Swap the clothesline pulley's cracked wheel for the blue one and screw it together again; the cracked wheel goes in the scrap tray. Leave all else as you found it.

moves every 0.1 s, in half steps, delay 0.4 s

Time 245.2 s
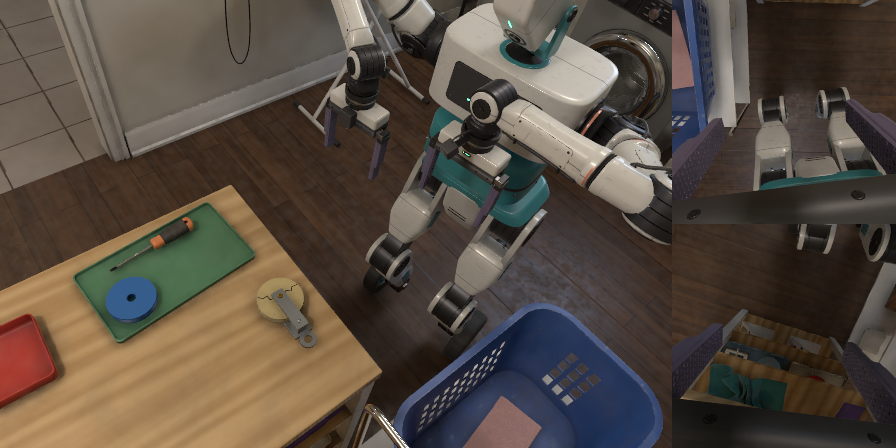C552 R524715468500600500573500432128e502614532 L574699426500600500426500568128e627632373

hold
R498500500
R492496498498502501500
R480492497495506503500
R466488497495508505500
R452482496492512508500
R439476497487516509500e509504546
R430472501485518511500e511508552
R421468503485520511500e512516559
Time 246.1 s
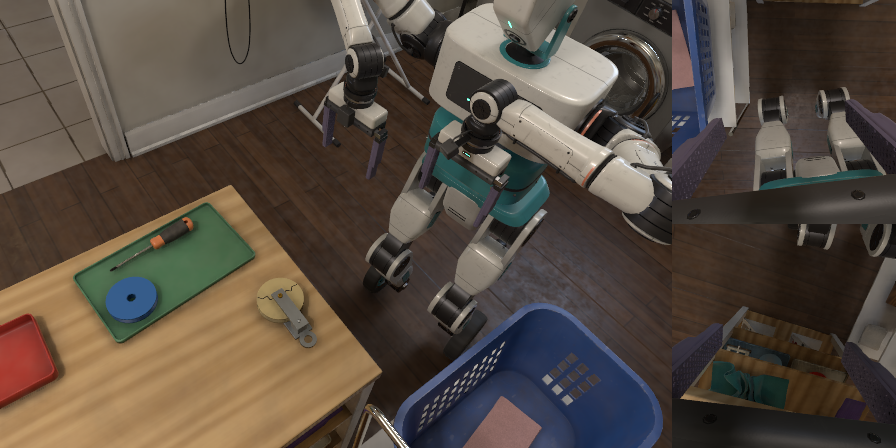C552 R522714468499600498572500431128e502615534 L574699426500600500426500568128e627632373

R414466507484522513500e511524563
R410464514482524512500e510532567
R408464520481524512500e510538567
R407468524479524509500e510548565
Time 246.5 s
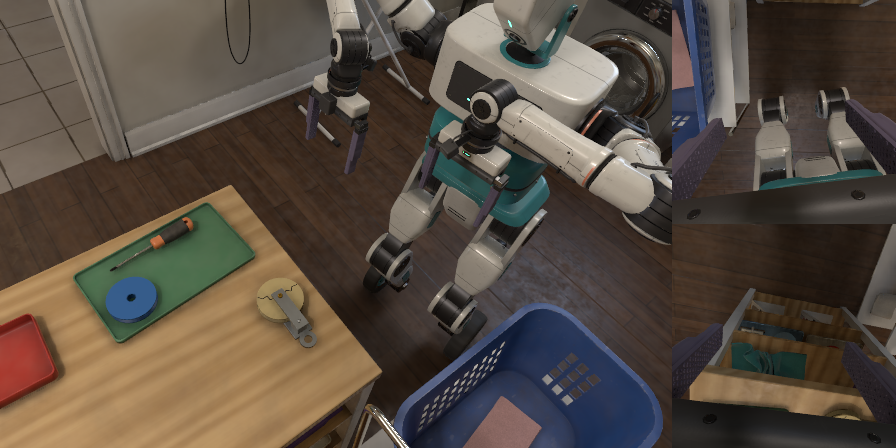C552 R509709467492599490564497423128e503616544 L574699426500600500426500568128e627631372

R409474526479526509500
R414482528480526507500
R422490523480524505500
R428500517481520503500
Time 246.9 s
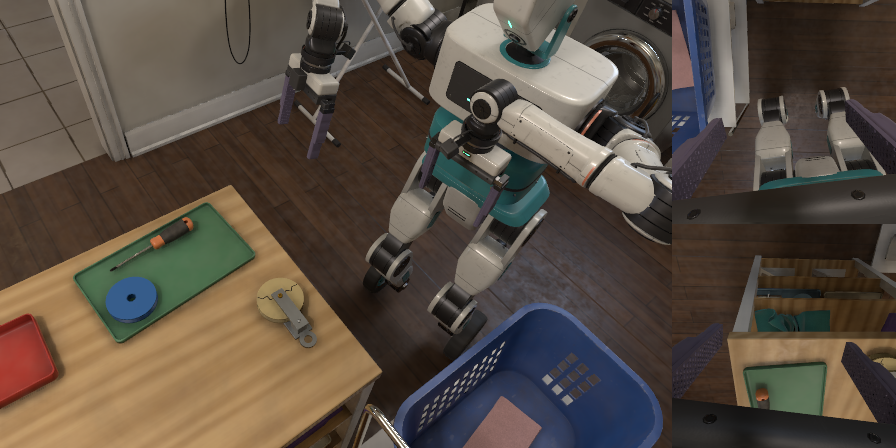C552 R490701470482596478550490414128e505624558 L574699426500600500426500568128e627632372

R436508508483516502500e491580518
R445514498485514500500e484582504
R453518484485510500500e478580490
R460520469487506501500e474582479
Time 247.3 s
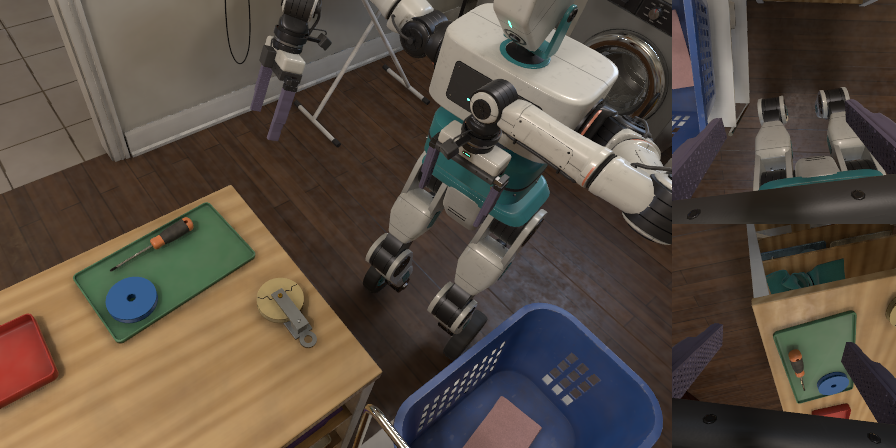C552 R471697475473590467534476409128e506640571 L574699426500600500427500568128e627632372

R470520457490502499500e470576463
R476518447492500500500e470560455
R484510434493498504500e469550445
R489504429497494505500e468542438
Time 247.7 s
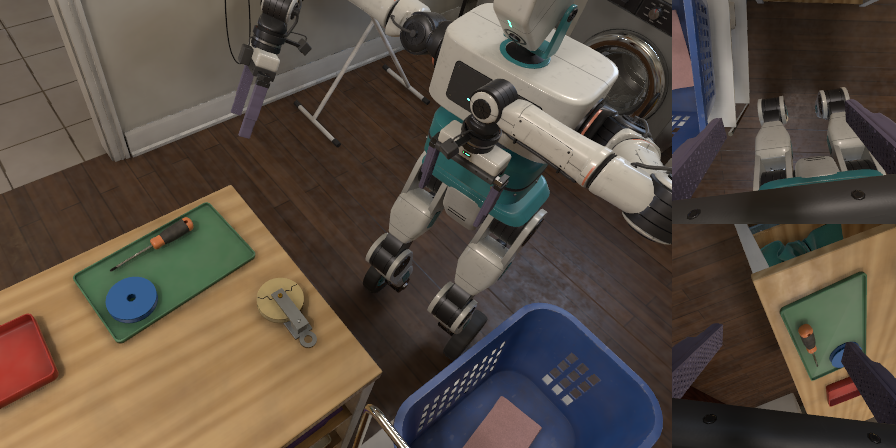C552 R458700474470586458525465410128e503658572 L574699426500600500426500568128e627632372

R494500426498492508500e471530437
R498494427498492508500e474516440
R501488430498492508500e477508443
R504484435499492510500e480506441
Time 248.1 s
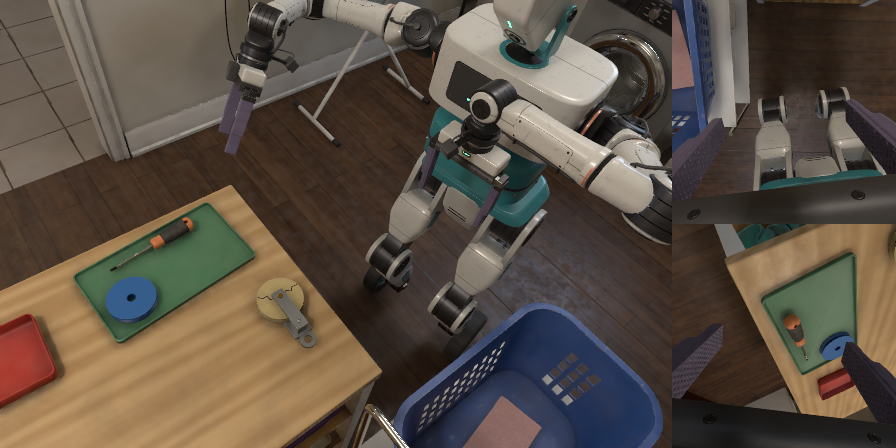C552 R453704463470583452525459412128e496673562 L574699426500600500426500568128e627632373

R505484439501492511500e483502446
R505484448501494511500e487496455
R505484458502494509500e490496465
R505486466500496506500e493494471
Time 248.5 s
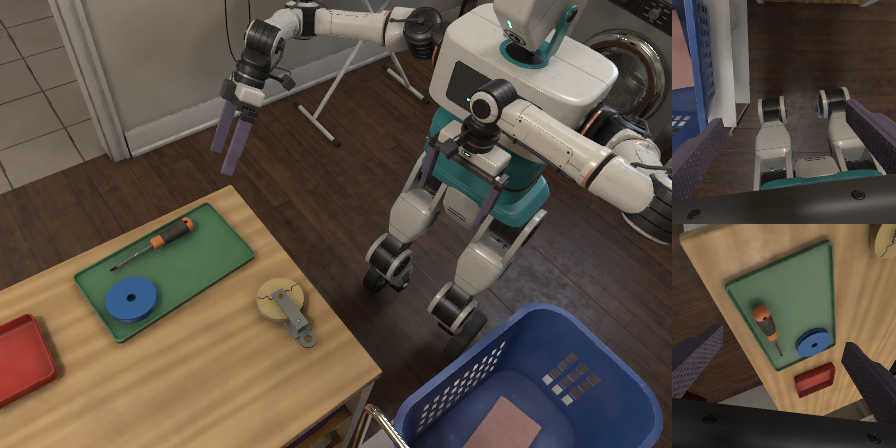C552 R452702447469581450533459415128e490677548 L574699426500600500426500568128e627631373

R504490476500496506500
R502492484
hold
hold
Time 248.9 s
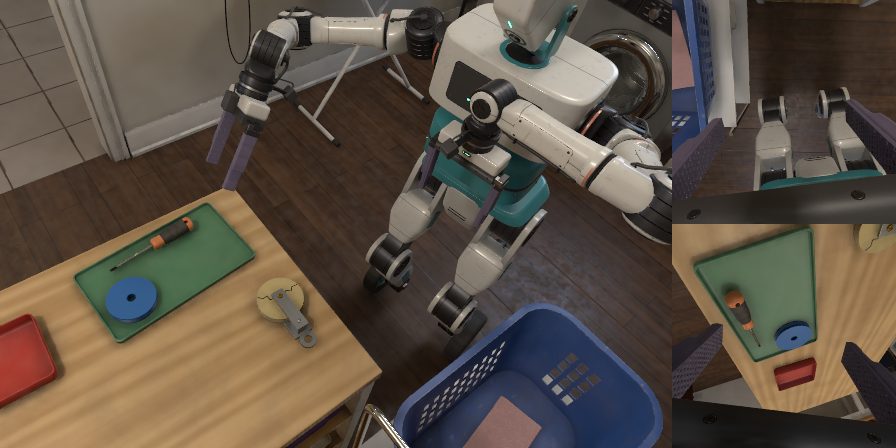C552 R453699435465579449540463416128e487677537 L574699426500600500426500568128e627631373

hold
R503506505504498499460 L499492487503500505460
R503514511512496495460 L498484468510500511460
R503526519521494491460 L498470444516500517460
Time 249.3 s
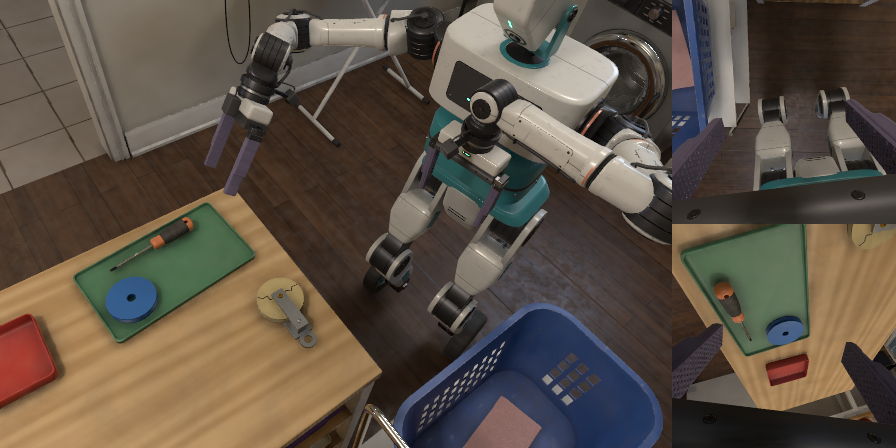C552 R454697431464578449542465417128e486676533 L574699426500600500426500568128e627631373

R503538528528492487500 L495458424523500522500
R504544534533490484500 L494450412526500527500
R505546536535488482460 L493446407528500530460
R505546536536486480470 L493444405528500530464
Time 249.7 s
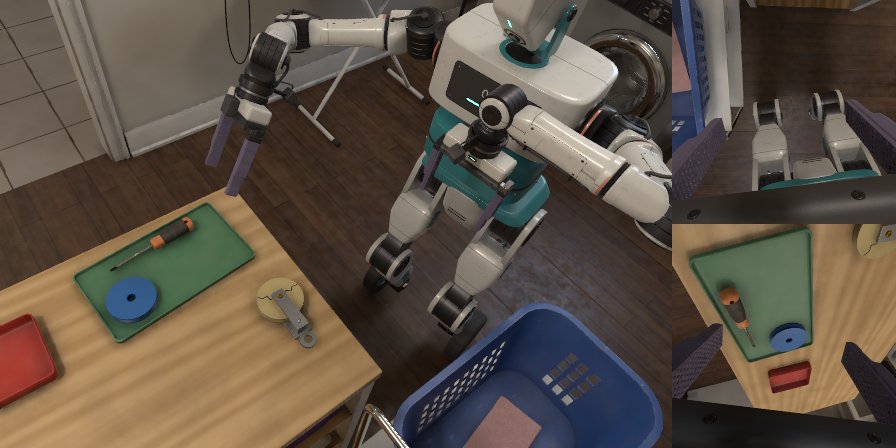C552 R454699433467582453543469415128e486676533 L573696421494600505427492568128e632633370

R507544537536486480500 L491444405528498530500
R505542536534488480500 L491444405526498529500e552524505
R504538532530490481500e500490467 L493444405526500529500
R504528524522492487500e500486477 L494444410526500529500
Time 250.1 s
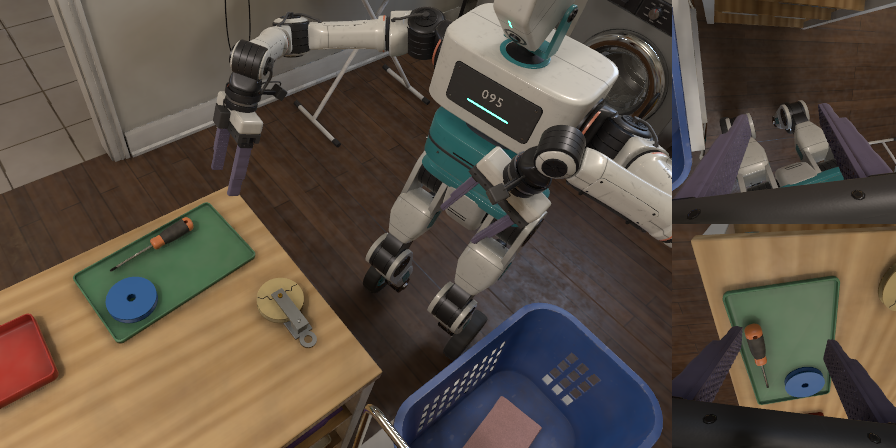C552 R455709440481595473548485414088e485675527 L572685401473593525432463563063e656644365

R502516515514494493500e500490485 L497448417524500527500
R502508507e499494496 L497460437518500519500
R499502504500500498500 L498476460512500511500
L496488483505500505500
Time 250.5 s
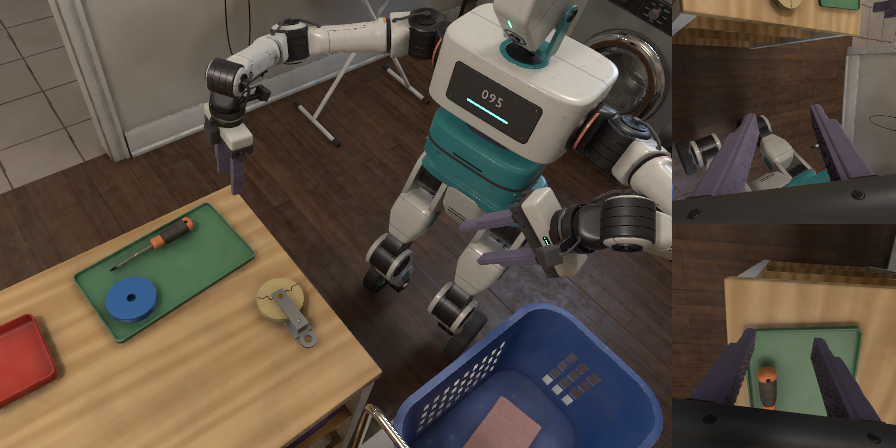C552 R456718448497600495554498416060e485673518 L571672380453577543443436552056e669651365

R500500500500500500500
hold
hold
hold
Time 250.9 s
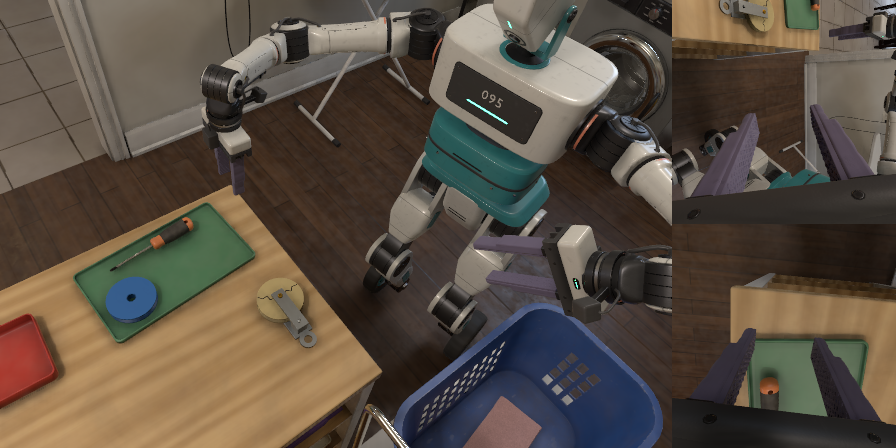C552 R456719449500600499556499417060e485671517 L571665368444564552453423544056e668653365

B500500494
B500500482
B500500469
R497500503 L497500503 B500500458
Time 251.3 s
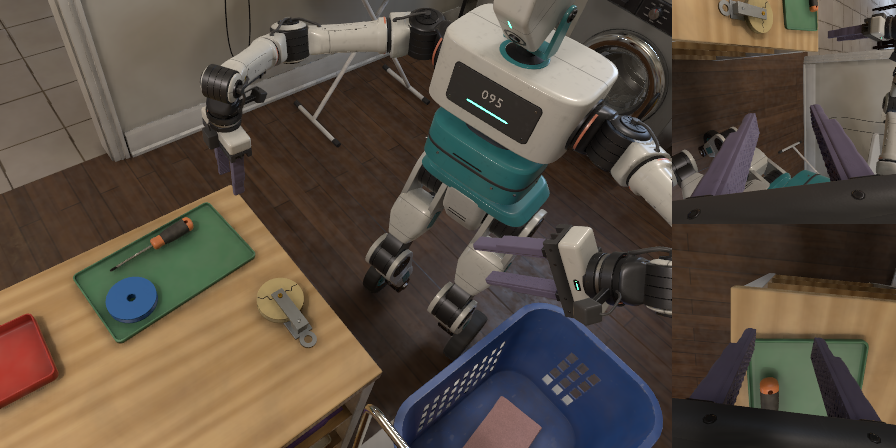C552 R457719449500600500556500417060e485671516 L570664368444564552453424544056e668653365

B500500448
R500500502 B500500440
B500500433
R500500502 L498500501 B500500428
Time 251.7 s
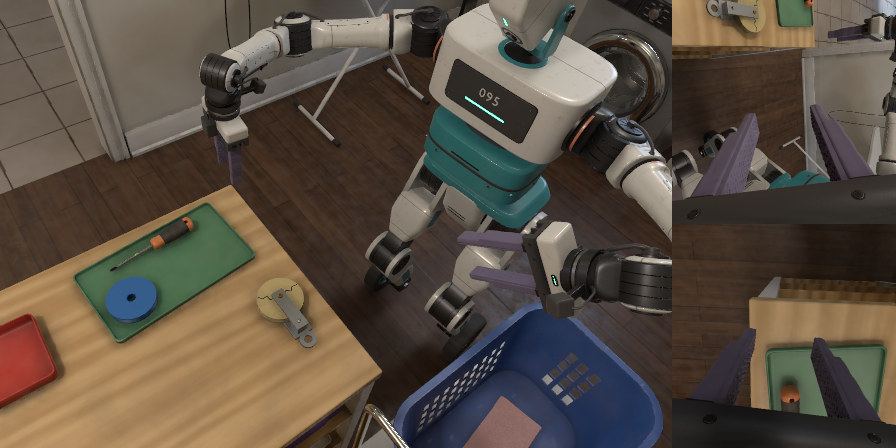C552 R454719460500600500550500414060e486671523 L562664371448564556456424547056e662653362

B500500425
B500500425
R502500500 B500500427
B500500430
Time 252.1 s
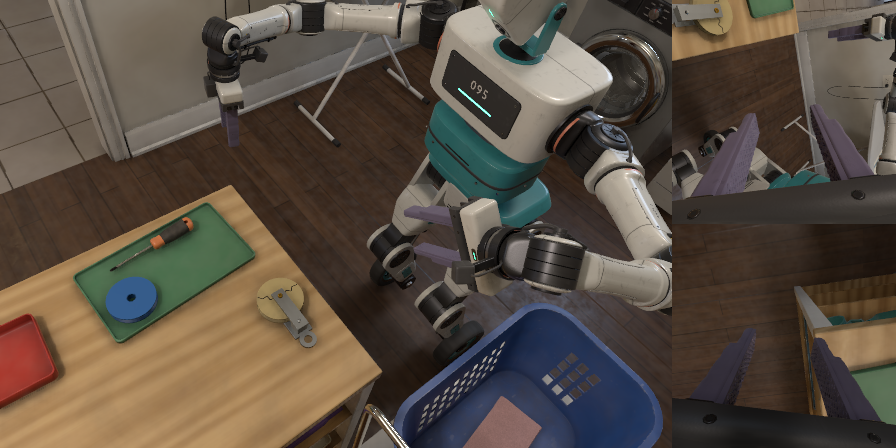C552 R451719492500600500533500406060e494671546 L540665384459564565465424554056e638653356

B500500436
B500500444
R499500498 L500500498 B500500454
B500500464
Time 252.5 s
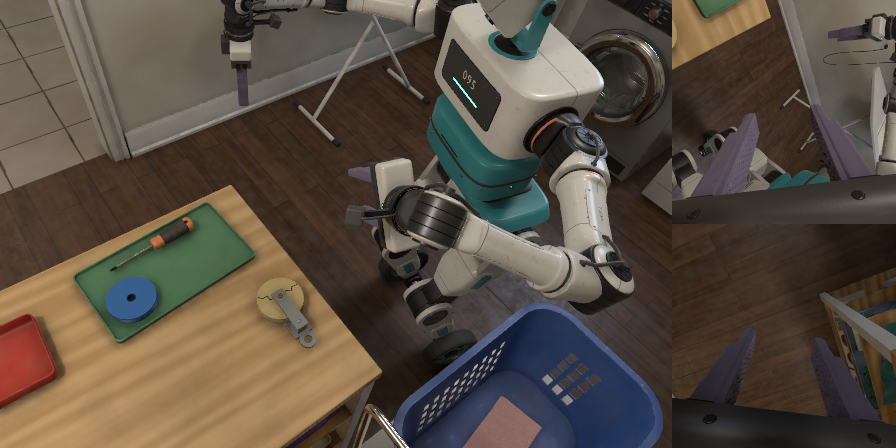C552 R456719529500600499511500401060e510671572 L518665404475565572479424561056e606653354

L501500496 B500500476
R500498498 B500500489
R499498496 L503500497 B505500498
B516500501
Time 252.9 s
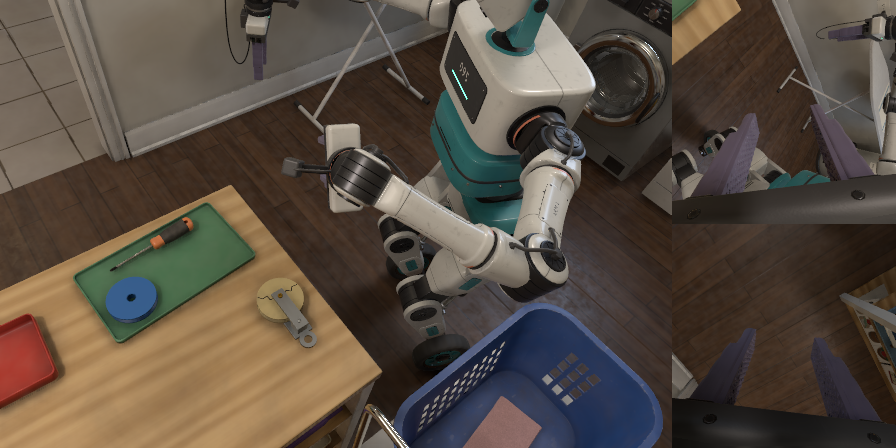C552 R464720554500600499494499400060e527671589 L505665420487565575489424564056e583653358

L496502499 B531500500
L494504500500500500500 B544500500
B553500500
B557500500
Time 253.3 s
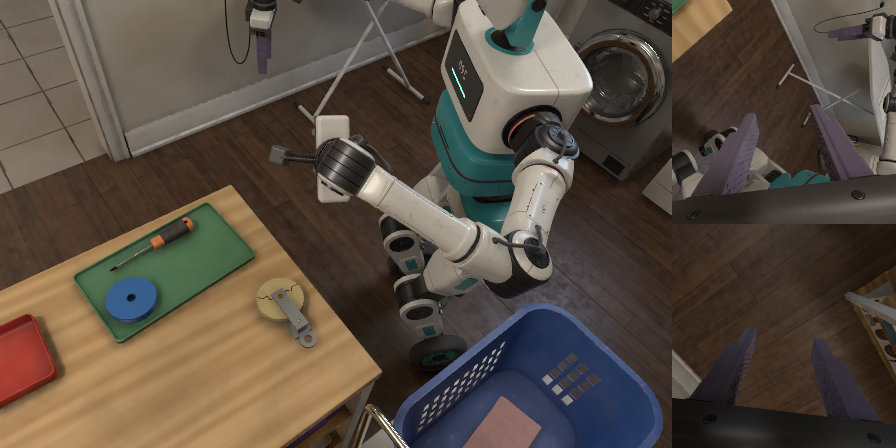C552 R465719558499600499491499400060e530671592 L503664423489565576491424564056e576653359

B558500500
B554500500
B547500500
L502498500 B536500500
